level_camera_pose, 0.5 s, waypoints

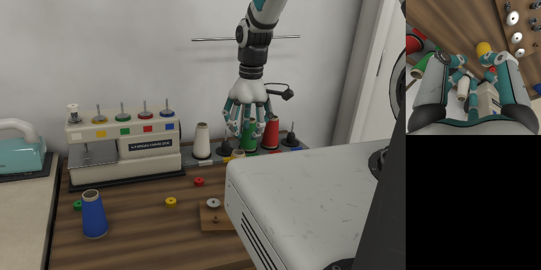R 124 370 798, 0 100 1, -99 0 -17, 48, tips 0 -32 147, 30 -10 146, 19 26 147, -19 26 146, -31 -10 146. Base. Camera 524, 1 44 90, 100 -2 0
R531593449500600501401500483048t500500500i500500500m500500500r500500500l500500500 B500500500

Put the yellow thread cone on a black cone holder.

R526594441500600500401500483048m500501500r499500500
